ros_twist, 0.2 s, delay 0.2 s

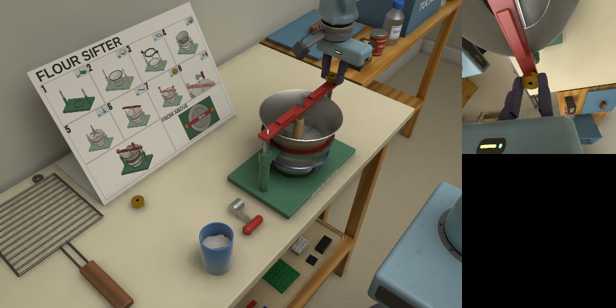R 467 -26 1014, 0 0 -100, 100 -2 0, 25. Camera 101 701 1509, 49 -55 -68, -75 -66 0

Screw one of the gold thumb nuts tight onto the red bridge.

twist: {linear: {x: -0.017, y: -0.020, z: 0.000}, angular: {x: -0.01, y: 0.03, z: -2.02}}
gripper: {position: 0.000}
